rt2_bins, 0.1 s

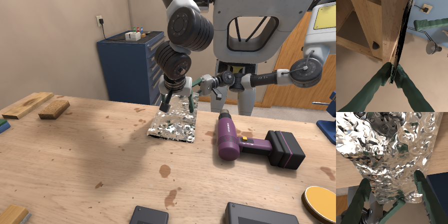R 523 -298 46, -50 -1 -87, 1 -100 0, 91. L 358 -309 18, 57 -81 -13, 23 1 97, 1. Camera 1065 -214 391, -81 -19 -56, -22 98 -1

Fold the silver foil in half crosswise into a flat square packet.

0 128 128 126 128 128 128 67 128 128 128 128 128 128 254
